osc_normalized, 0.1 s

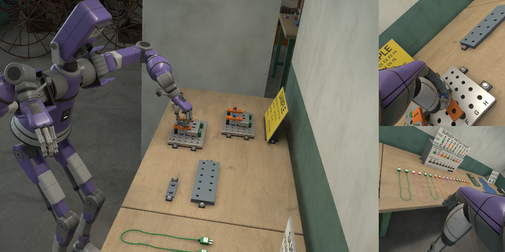R 375 -406 319, 0 0 -100, 92 -38 0, 96, tips 15 -12 123, 21 106 124, 4 106 125, -13 107 122. L 465 337 91, -1 1 -100, -99 -12 1, 10, tips 16 -34 124, 24 -58 125, 6 -59 126, -10 -41 57. Base. Camera 1193 -1091 954, -38 79 -48, 88 47 7

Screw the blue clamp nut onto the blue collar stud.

[0.000, 0.000, 0.000, 0.000, 0.000, 0.000, -1.00, 0.000, 0.000, 0.000, 0.000, 0.000, 0.000, 0.000, 0.000, 0.000, 0.000, 0.000, 0.000, 0.000, 0.002, 0.000, 0.002, 0.006, -0.238, 1.00, 0.000, 0.000, 0.000, 0.000, 0.000, 0.000, 0.000, 0.000, 0.000, 0.000, 0.000, 0.000, 0.000, 0.000, 0.000]
